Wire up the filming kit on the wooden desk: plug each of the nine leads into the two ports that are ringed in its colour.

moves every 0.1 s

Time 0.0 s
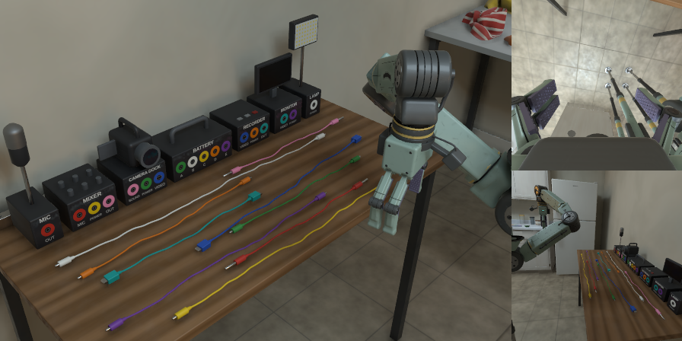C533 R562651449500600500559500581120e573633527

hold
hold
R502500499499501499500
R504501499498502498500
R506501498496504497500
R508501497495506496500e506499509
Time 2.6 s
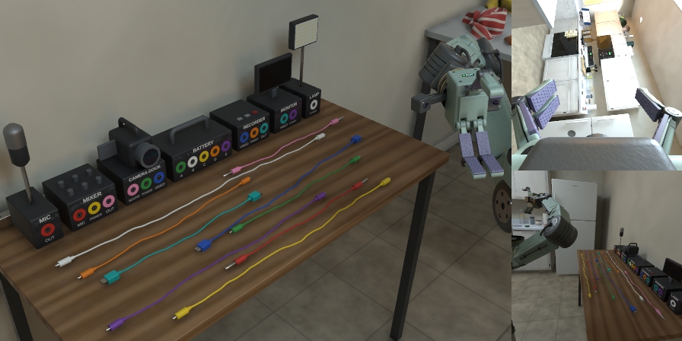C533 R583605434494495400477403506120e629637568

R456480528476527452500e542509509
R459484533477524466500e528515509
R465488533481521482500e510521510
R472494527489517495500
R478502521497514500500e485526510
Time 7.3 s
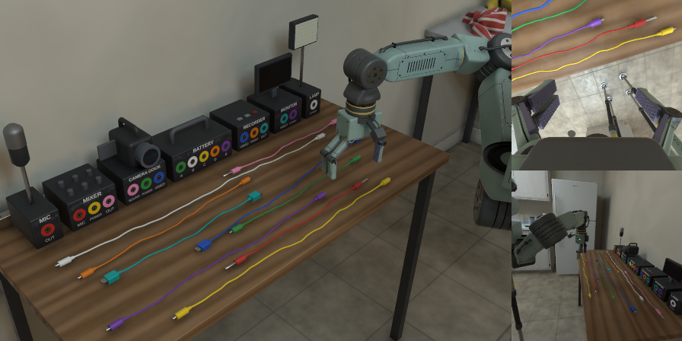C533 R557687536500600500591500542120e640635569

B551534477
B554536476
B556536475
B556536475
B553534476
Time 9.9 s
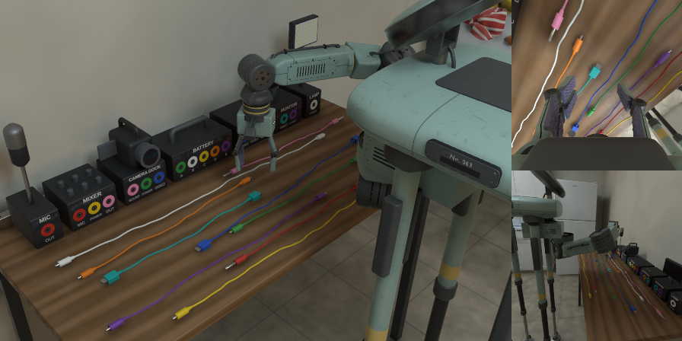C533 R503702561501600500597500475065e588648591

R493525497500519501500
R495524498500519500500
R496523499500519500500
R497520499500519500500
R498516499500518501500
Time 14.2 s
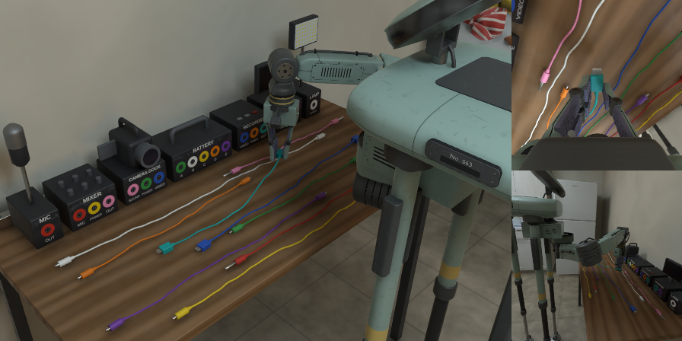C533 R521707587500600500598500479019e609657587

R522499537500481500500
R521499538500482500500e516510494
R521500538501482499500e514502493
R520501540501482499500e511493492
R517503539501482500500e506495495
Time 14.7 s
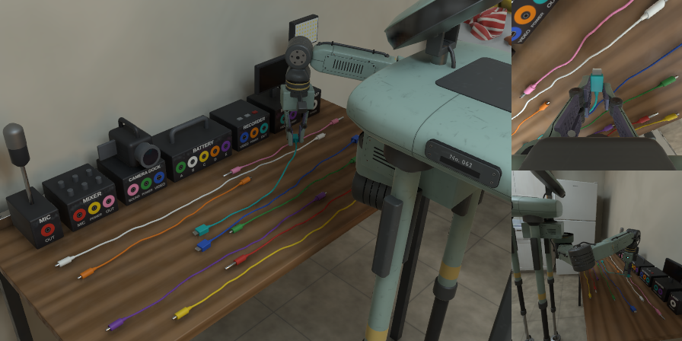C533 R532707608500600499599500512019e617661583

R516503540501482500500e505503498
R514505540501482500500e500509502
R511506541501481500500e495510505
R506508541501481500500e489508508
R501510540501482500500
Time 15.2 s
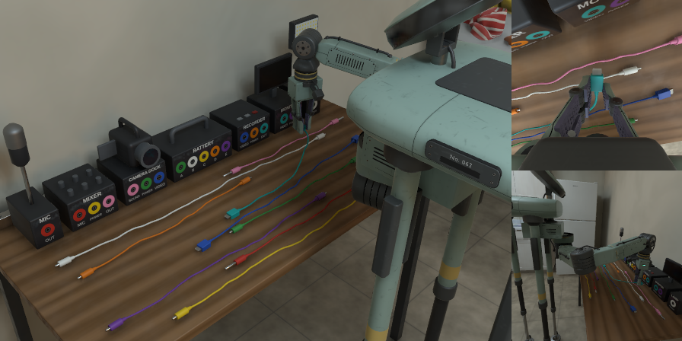C533 R538710629500600499590500545019e616665585

R496511536501482500500
R491510529501482500500
R490508520501484500500
R491505511501487500500
R495502505
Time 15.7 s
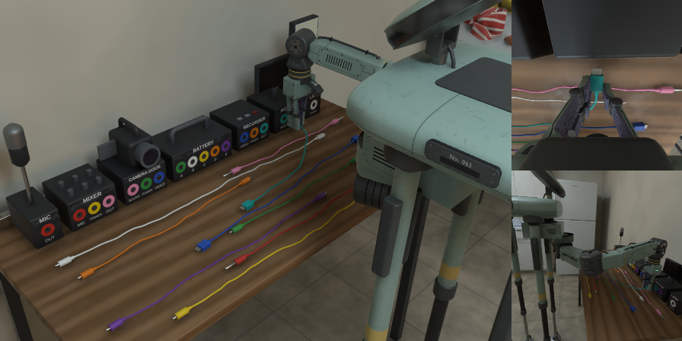C533 R535714641500600500574500567019e608669590

hold
R499500500500499500500
hold
R500500500500500500500
R500500500
hold
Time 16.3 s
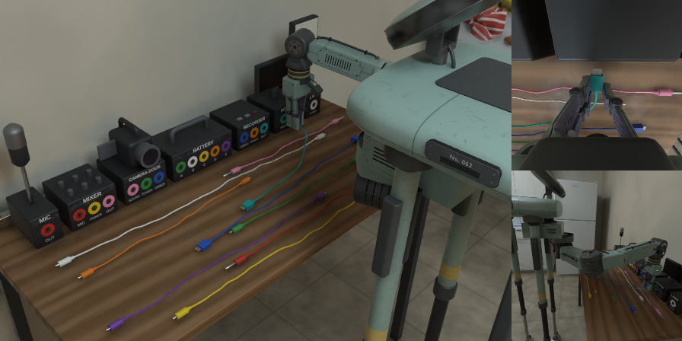C533 R535714641500600500573500568019e607669590

R499500501
R498500503
R497500504
R496500504e496496501
R496500504
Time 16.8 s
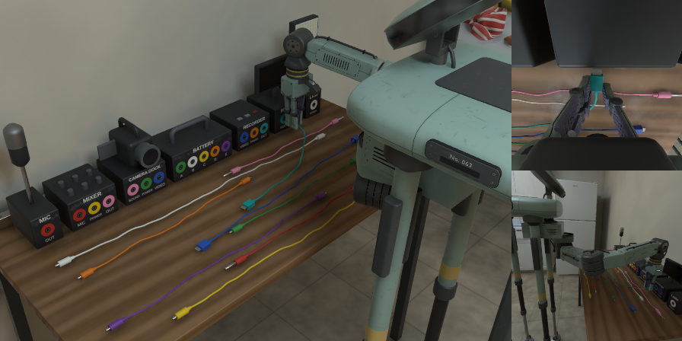C533 R533714643500600500573500568019e606668590

R496499504
R496500504
R496500505
R496500505
R496500504
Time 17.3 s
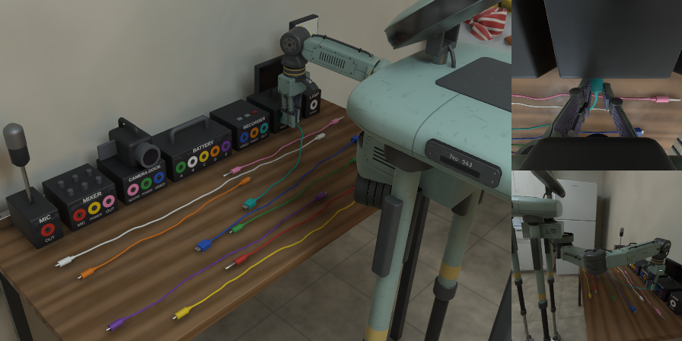C533 R532714645500600499573500568019e603668592

R495500505
R494500507
R493500508
R493501508
R493501509
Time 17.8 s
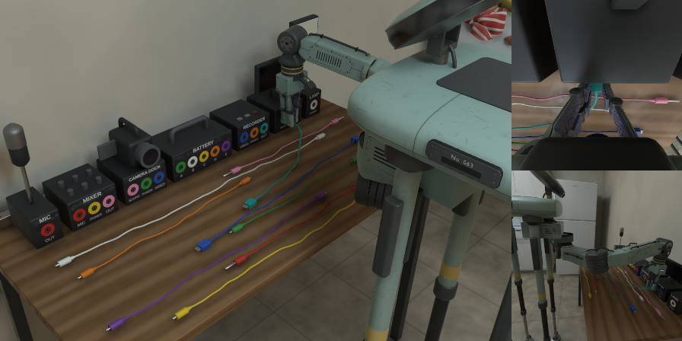C533 R530714646501600498573500568019e600668593

R494501507
hold
hold
R498500503
R500500500502501502510
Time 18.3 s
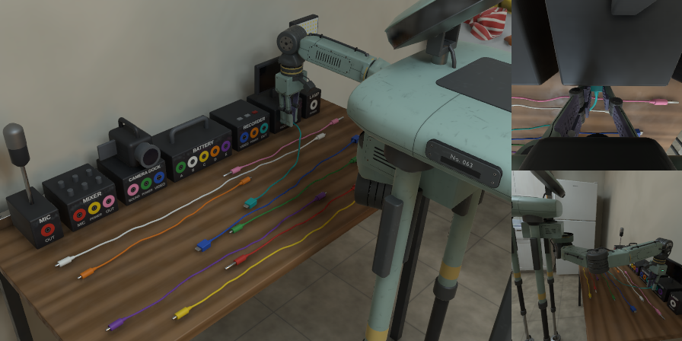C533 R530714646501600499573500568019e600668593

R500500500502501501509
hold
hold
R501498499
R502488498
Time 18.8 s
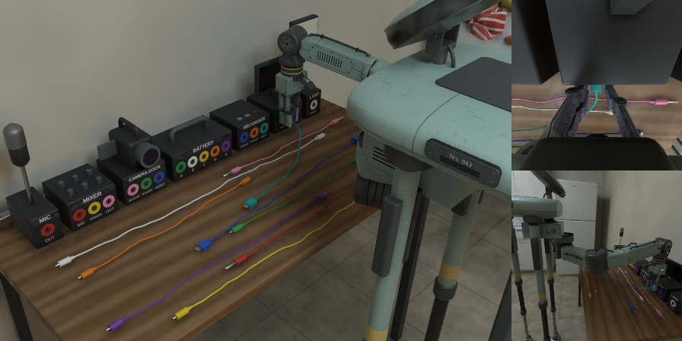C533 R530713646500600500574500568028e601668592

R503478495500499501500e503486497
R504476484500493500500
R503481473500487500506e514486492
R499487466500483500500e513489493
R495492464499482500500e511493494
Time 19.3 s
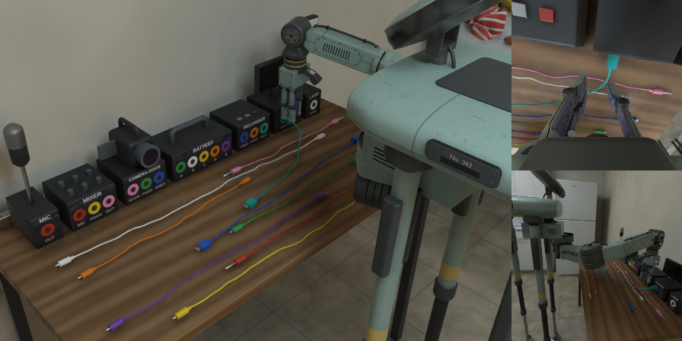C533 R531703634500600501559499581034e606661589

R491495463499481500500e508493495
R490497464499481500500e506486494
R489499463499481500500e504487495
R489500463499482500500e503495497
R488501463500481500500
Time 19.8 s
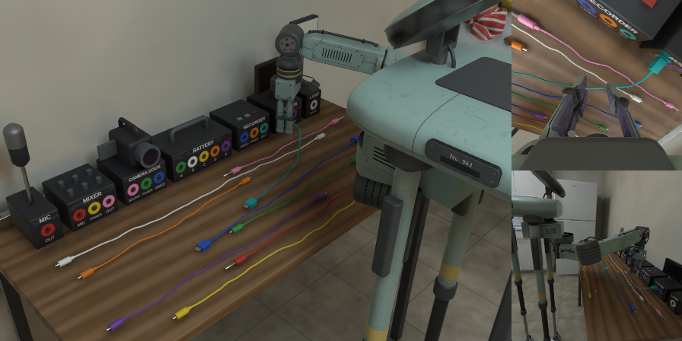C533 R525703614500600500529500596034e610657586

R487501464500481500500
R487501464499482500500
R487502464499482500500e494501503
R487503465499482500500e493499503
R486504465499482500500
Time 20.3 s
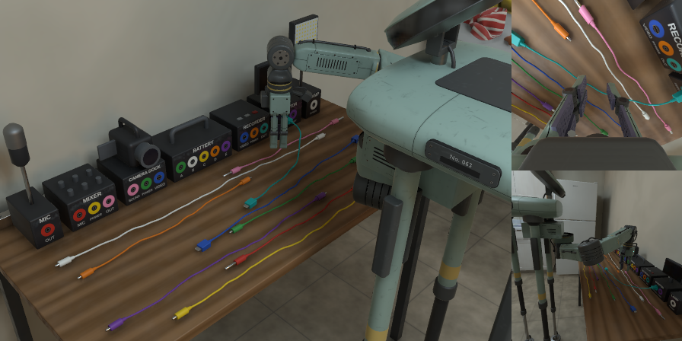C533 R518703595500600500495500600034e607657588

R486505464499481500500
R486505465500482500500
R486505465500482500500e484501506
R486506465499482500500e483500506
R486507466499481500500
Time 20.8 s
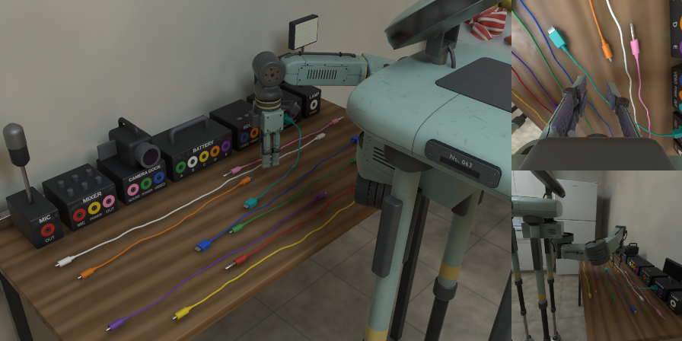C533 R510706577500600500462500592034e599658591

R486509466499481500500
R486510466500482500500
R486512467500482500500
R487514470500481501500e477507506
R489516475499482501500e480506504
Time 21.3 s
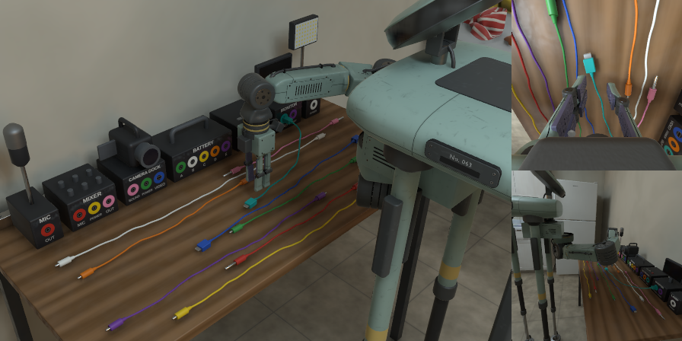C533 R503713560500600501433499574034e586661595

R493516483499485500500e486509504
R497513492500488500500e493510503
R499507497500493500500e496505501
hold
hold
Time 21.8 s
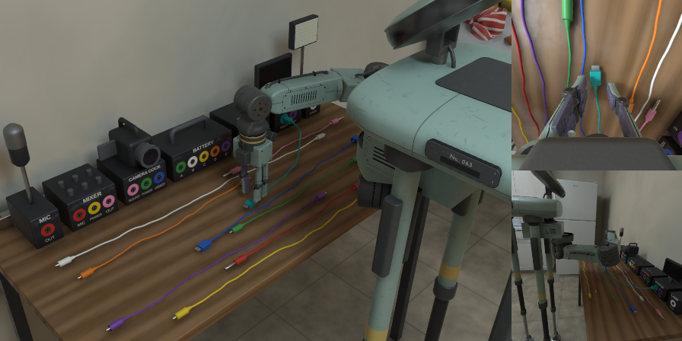C533 R501717557500600500423500563034e582664596

R500500500
R500501500500500500495
R500503500500499500500
R501504499
R501505499499499500500
R501506500500499500500
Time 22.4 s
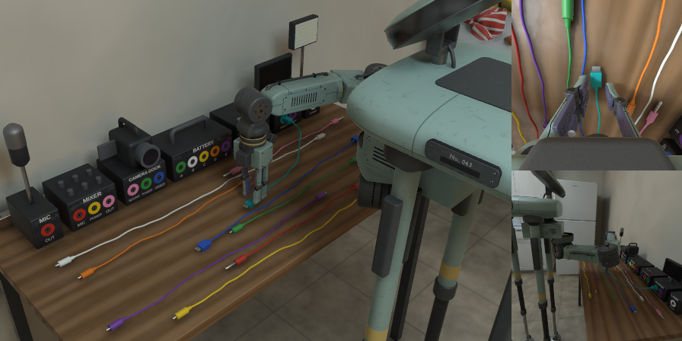C533 R501719556500600500422500563029e582665596

R501506500500499500500
R501506500
R500506500
R500505500
R500503500
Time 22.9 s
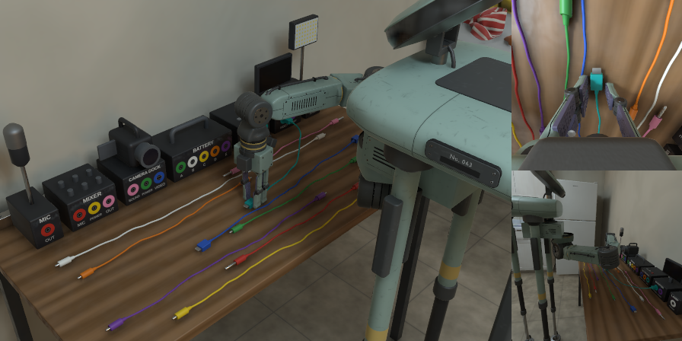C533 R501722556500600500421500562029e582667597

hold
hold
hold
R500500500500500500471
hold
hold
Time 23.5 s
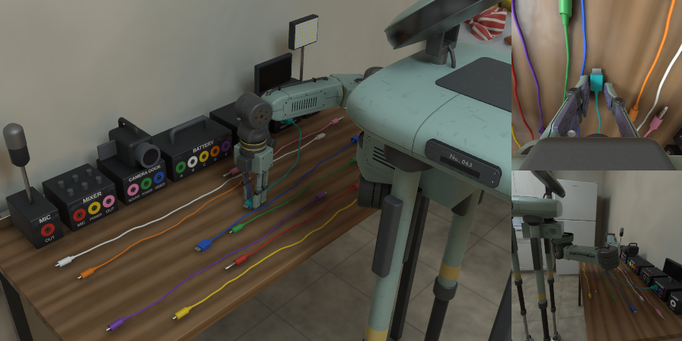C533 R501722556500600500421500562022e582667597

hold
hold
hold
hold
hold
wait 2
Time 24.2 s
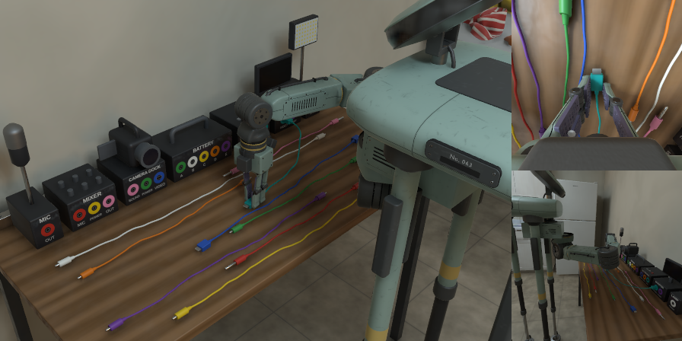C533 R501722556500600500421500562019e582667597

R500494500
R500488500500501500500
R501484502500507500500
R503482505500513500500
R507480512500517500500e514484495
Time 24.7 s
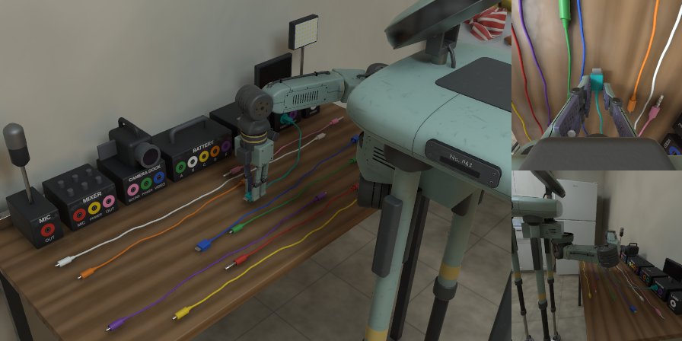C533 R502716557500600500428500569019e583664596

R510480520500518500500
R512483525500519500500
R514487528500519500500
R514490529500519500500
R514493529500519500500e523495492
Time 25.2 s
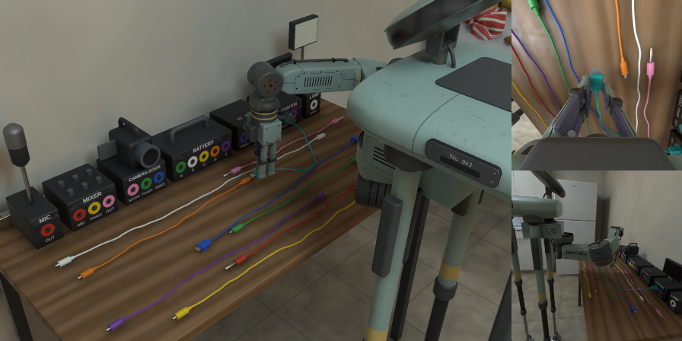C533 R509708570499600500455500589019e596660593

R514495530500519499500e521494492
R513496530500518499500e519496493
R512497531501518500500e517499494
R513498532501519500500e515499494
R512500531500518500500e513498494
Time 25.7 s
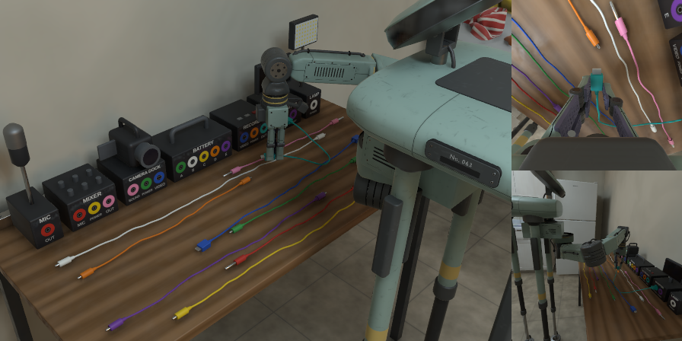C533 R516706586500600500488500599019e605659589

R511500532500518500500
R510501532501519500500
R509502532501519500500
R507503533501519500500
R506504532500518500500e500497499
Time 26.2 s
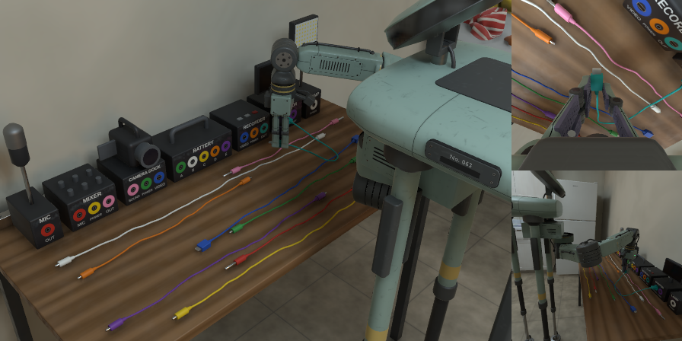C533 R521706601499600500519501598019e609659587

R504506533500519500500
R502507533501519500500
R498508531501518500500
R496509531500518500500
R493509526500519500500
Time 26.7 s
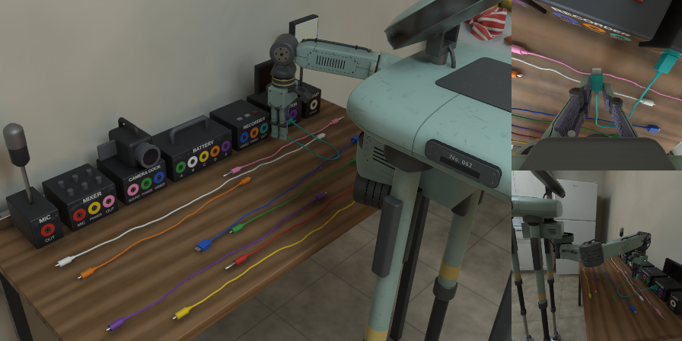C533 R522711620500600499554501584019e606659589

R492509519501518500500e487499505
R492506513501516500500e490497503
R494504508501512500500
R497502503500507500500
hold
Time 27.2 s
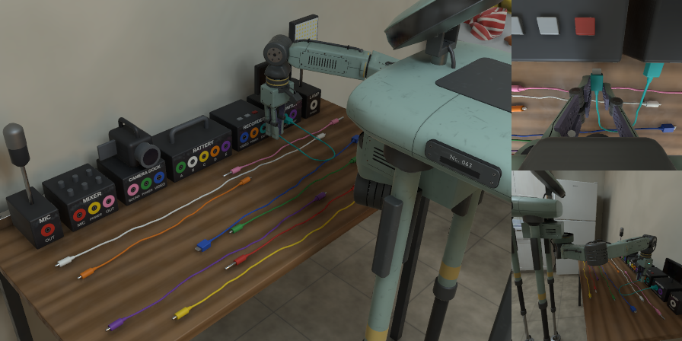C533 R519714627500600500573500568019e601659590

R500500500500500500500
hold
hold
R499500501
R497500503
R496500504
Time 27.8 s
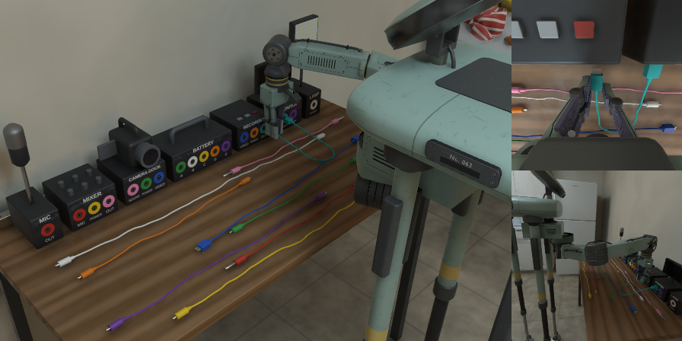C533 R518714627500600500574500568019e600659591

R496500504
R495499504
R495500504
R496500504
R496500504
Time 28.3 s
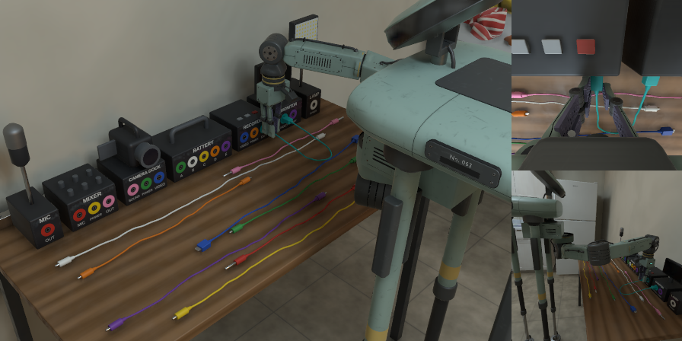C533 R516714630500600500573500568019e598660592

R496499504
R495500505
R494500506
R493500507
R492501508
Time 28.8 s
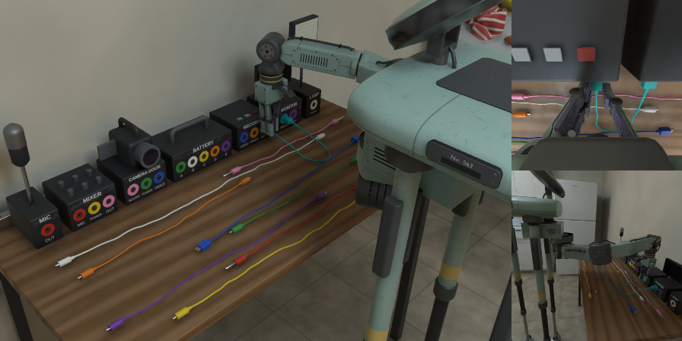C533 R515713631502600498573500568019e595660593

R492501508
hold
R495501505502500502500
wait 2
R496500504
R499500501502500502510
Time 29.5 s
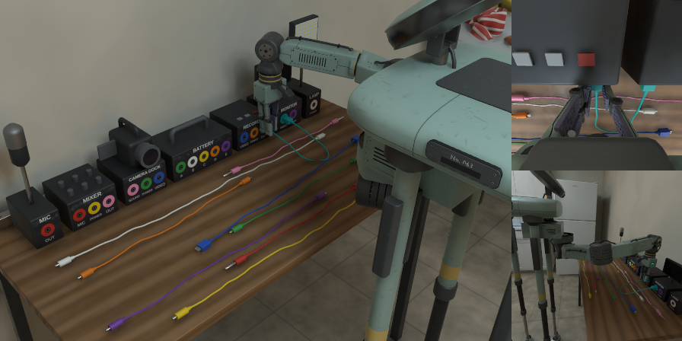C533 R514713631501600499573500568019e594660593

R500500500502500502509
hold
hold
hold
R501493499e501492498
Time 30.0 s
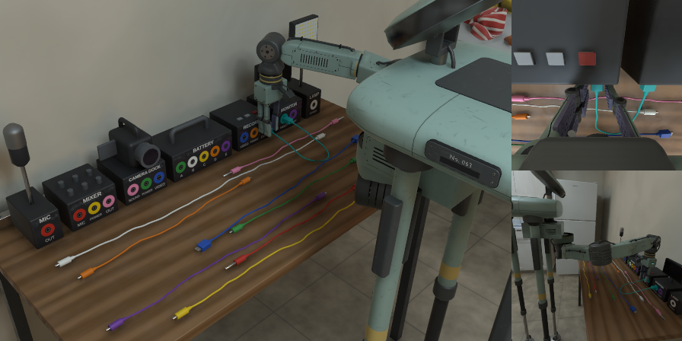C533 R514713631500600500573500568028e596660593

R503481497
R506477495500504500500
R509482494500511500506
R512489494500516500500
R514491495500518500500
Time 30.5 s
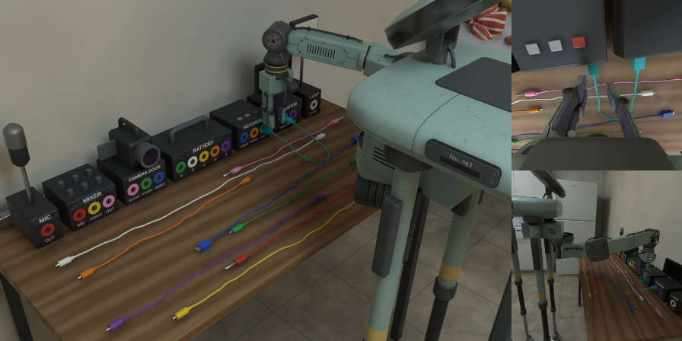C533 R519704629500600501584500555034e599655590

R517492498500519500500e514490492
R519494500499518500500e514491492
R519497501499518500500e515494492
R520499503500519500500
R520500504500519500500
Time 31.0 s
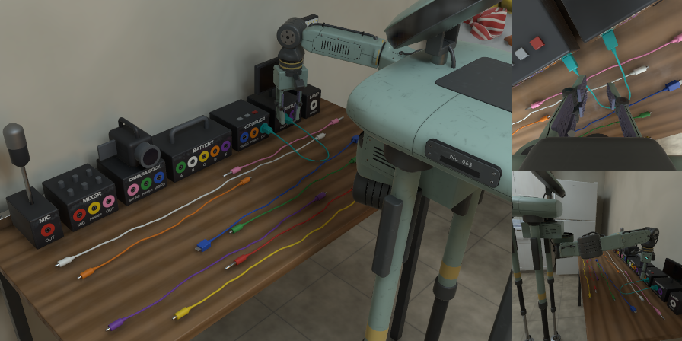C533 R529702629499600501597500523034e607651586

R519501504499519500500
R518503505499518500500
R518505506500518499500e511496493
R519506506500519499500e510496493
R518506506500519500500e511498493
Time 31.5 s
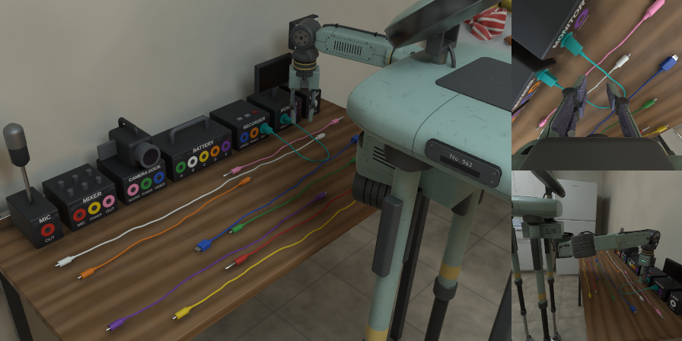C533 R539704632500600500599500488034e613650582

R517508506500519500500
R516509506500518500500
R515510506500518500500
R515511507500518500500
R514513506500518500500e507501496
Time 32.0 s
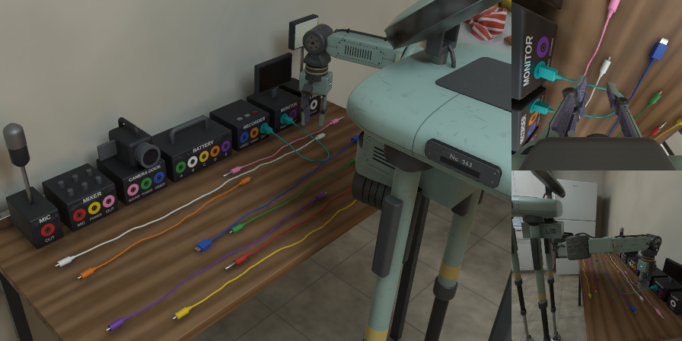C533 R547710635500600500590500456034e618652580

R512515505500518500500e506500496
R509515504500519500500
R506515503500519500500
R503511502500517500500
R502508500500514500500
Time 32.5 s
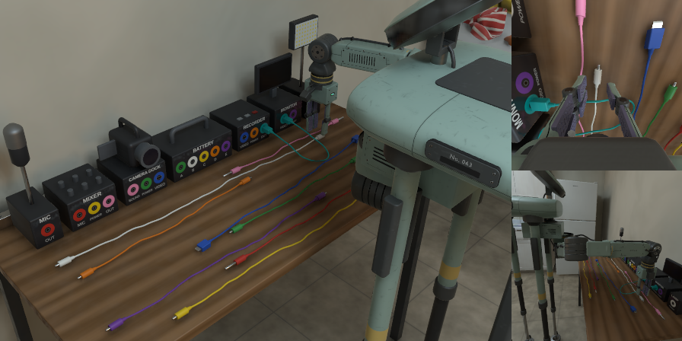C533 R551717636500600500570500429034e620653579

R500505500501509500500
hold
R500500500500501500500
hold
R500500500500500500489
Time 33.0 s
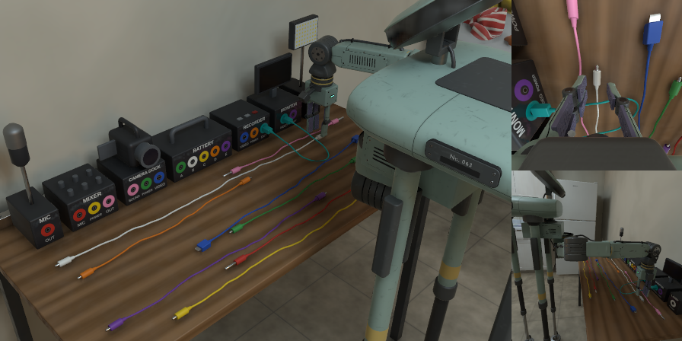C533 R551718636500600500566500425034e621653579

R500503500
R500507500
R500510500
R500513500
R500511500e500502501
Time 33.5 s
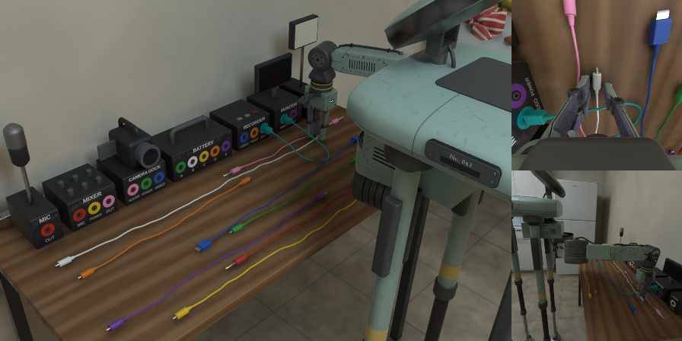C533 R551722636500600500566500425023e621655579

hold
R500500500
R501500499500500500477
hold
R500500500
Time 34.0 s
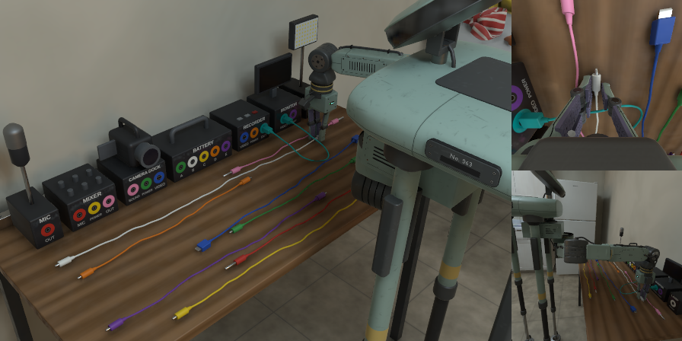C533 R551723636500600500566500425014e621655579

hold
hold
hold
hold
hold
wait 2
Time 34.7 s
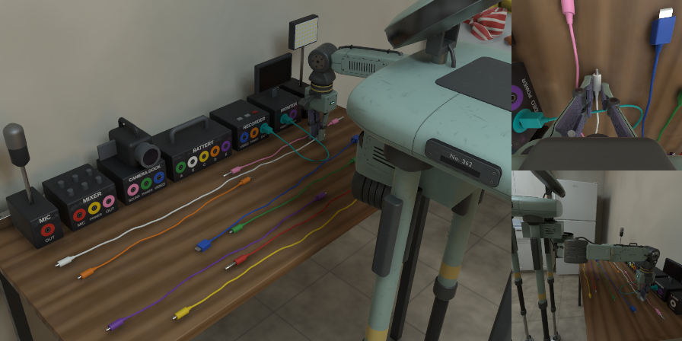C533 R551723636500600500566500425013e621655579

R500494500
R500489500500499500500
R500487501500494500500
R500488501500487500500
R501486502500483500500
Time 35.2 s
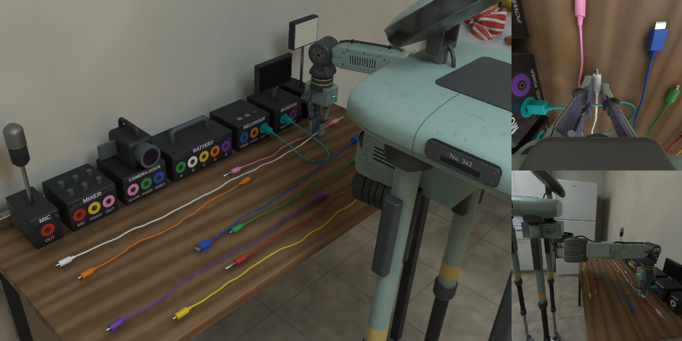C533 R551717637500600500575500434013e621654579

R503484503500481500500
R505484506500481499500e498495499
R506485508500482499500e497495500
R507486510500482500500e497497501
R508488512500481500500
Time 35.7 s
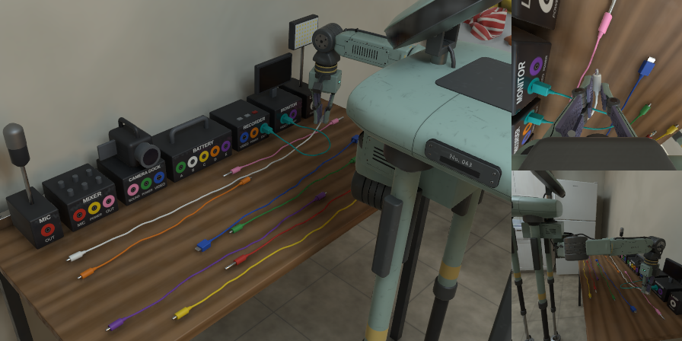C533 R554709640500600500593500464013e620652579

R509491513500481500500
R509494514500481500500
R509496516500481500500
R509497516500481499500
R508499516500481499500e494504505
